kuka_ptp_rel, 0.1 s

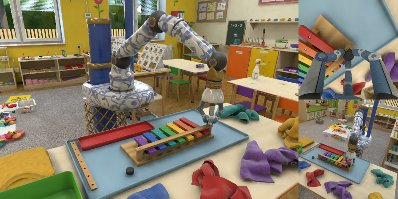R joints -5 48 1 75 -1 58 3, 624 56 84, 0 0 -100, 100 6 0, 24, tips 0 -19 146, 17 10 146, -17 10 146. Torso joints 464. Base. Camera 1041 -669 466, -70 63 -34, 67 74 1

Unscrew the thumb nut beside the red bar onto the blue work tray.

PTP_REL {A1 1.56, A2 0.36, A3 2.62, A4 -0.42, A5 -2.29, A6 0.52, A7 -10.35}
GRIP(8.7)
